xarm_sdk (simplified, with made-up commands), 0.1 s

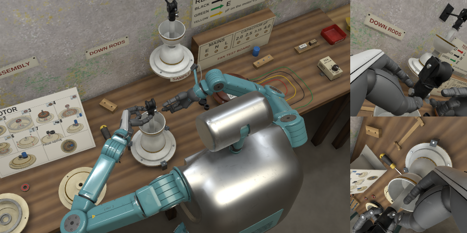R 407 63 1150, 4 100 3, 15 2 -99, 11, tips 15 29 124, 15 65 125, 6 44 74. L 410 140 1155, 5 -95 -31, -100 -6 1, 12, tips 15 -27 124, 15 -66 125, 6 -43 72. Base. Camera -373 444 2452, 47 -26 -84, -46 -89 1
right.set_servo_cartesian([406.9, 62.7, 1150.4, -88.3, -8.3, -2.4])
right.set_gripper_position(95)
right.move_thumb(15.2, 28.6, 124.4)
right.move_index(15.2, 65.0, 125.3)
right.move_middle(6.2, 43.8, 74.0)
left.set_servo_cartesian([410.0, 139.7, 1154.6, 178.8, -72.2, -85.6])
left.set_gripper_position(107)
left.move_thumb(15.2, -27.4, 124.5)
left.move_index(15.3, -65.8, 125.2)
left.move_middle(6.0, -43.2, 72.0)
base.move(0.0, 0.0, 0.0)

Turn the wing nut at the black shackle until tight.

right.set_gripper_position(96)
right.move_thumb(15.6, 28.4, 124.4)
right.move_index(14.6, 65.7, 125.3)
right.move_middle(6.0, 43.9, 73.6)
left.set_servo_cartesian([410.1, 140.2, 1154.5, 178.8, -72.1, -85.5])
left.set_gripper_position(101)
left.move_thumb(15.1, -27.5, 124.1)
left.move_index(15.3, -66.0, 124.9)
left.move_middle(6.3, -43.3, 73.4)
base.move(0.0, 0.1, 0.0)
